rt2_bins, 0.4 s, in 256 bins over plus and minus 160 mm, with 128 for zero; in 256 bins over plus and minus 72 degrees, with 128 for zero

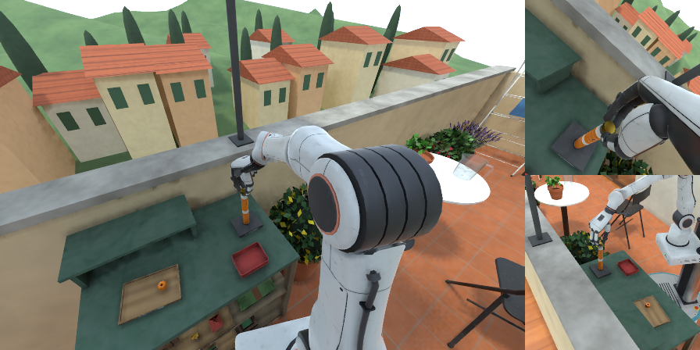R 638 95 1002, -1 -1 -100, 88 47 -1, 19, tips 22 47 176, 34 88 178, 9 87 177, -15 61 79, -31 59 72. Base. Camera 26 140 1566, 77 -15 -62, -20 -98 0

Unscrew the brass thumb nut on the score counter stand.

0 129 128 129 129 128 171 247 128 128 128 128 128 128 128 128 128 128 128 128 128 128 128 128 128 128
